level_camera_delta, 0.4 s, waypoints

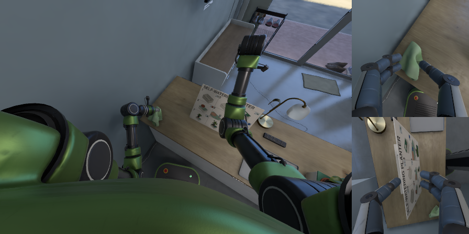R 366 496 459, 15 96 -25, -53 -14 -84, 40, tips 0 -29 145, 12 28 147, -12 28 146. L -174 712 442, -2 82 57, 100 7 -6, 36, tips 0 27 145, 12 -26 147, -12 -26 147. Base. Head 11 62. Camera 885, 0 88 47, 100 0 0

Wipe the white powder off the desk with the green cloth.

R500497498499500500501t500501500i500500500m500500500 L500500500500501500501t500500500i500500500m500500500 B500500500
